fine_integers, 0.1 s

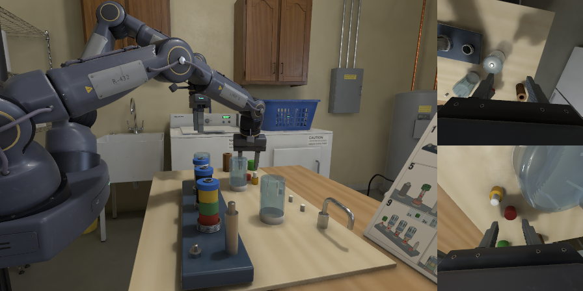R 640 107 62, 9 28 -96, -95 30 0, 46. L 471 177 199, 0 0 -100, -1 100 0, 63. Base. Camera 315 -646 280, 27 95 -17, 96 -27 0
64019,10703,6170,-17084,23301,2565,4578,47105,17668,19853,-184,31369,-19,6300,0,0,0

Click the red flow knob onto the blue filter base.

63843,10680,4271,-17094,23314,2570,4578,47113,17683,19847,-185,31369,-14,6300,1,-2,2
